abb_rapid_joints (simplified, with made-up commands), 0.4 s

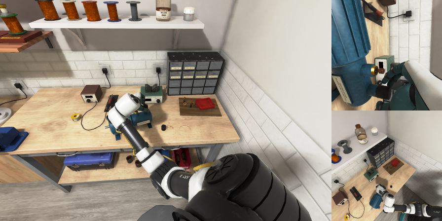R joints 27 5 93 -35 -80 -11, 533 -395 958, -11 -66 -75, 98 -17 1, 37, tips 15 21 125, 24 72 125, 7 73 125, -10 39 64, -22 40 58. Torso joints 358. Base. Head -46 42. Camera 65 -64 1465, 50 -53 -68, -72 -70 2
MoveAbsJ [26.8,4.8,93.0,-35.1,-80.4,-11.2], v10, fine, tool0;
g_MoveTo 36.6;
Set_thumb [14.9,20.9,124.7];
Set_index [23.8,72.4,125.3];
Set_middle [6.6,72.7,125.2];
Set_ring [-9.8,39.1,63.7];
Set_little [-21.8,40.0,58.5];
Set_torso [358.0];
Set_base [0.0,0.0,0.0];
Set_head [-45.8,41.7];

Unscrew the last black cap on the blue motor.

MoveAbsJ [27.6,6.9,94.6,-29.0,-83.5,-10.4], v80, fine, tool0;
g_MoveTo 36.2;
Set_thumb [14.7,21.1,124.7];
Set_index [23.8,71.9,125.2];
Set_middle [6.8,72.7,124.9];
Set_ring [-9.8,40.1,65.1];
Set_little [-20.7,38.9,59.8];
